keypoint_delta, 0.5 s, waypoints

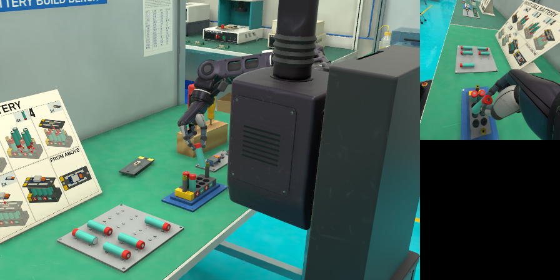R -19 466 1196, 30 90 -32, -91 16 -39, 6, tips 13 26 104, 14 52 105, 6 38 53, -8 35 48, -18 35 43. Base. Camera 605, 1 35 94, 100 -3 0

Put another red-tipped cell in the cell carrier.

R501541498492504500504501505t501509497i501491497m500500500r500500500l500500500 B500500500
